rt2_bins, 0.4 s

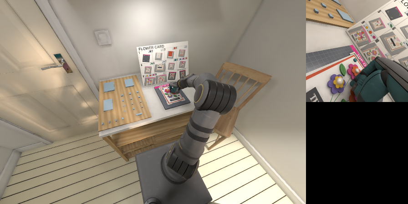R 501 -171 28, 5 2 -100, 96 27 5, 0, tips 18 37 68, 14 42 105, 5 36 62. Base. Head -18 50. Camera 13 134 578, 61 -20 -77, -31 -95 0

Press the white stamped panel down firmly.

0 128 127 130 128 128 128 255 128 128 128 128 127 128 128 128 128 128 128 128 128 128
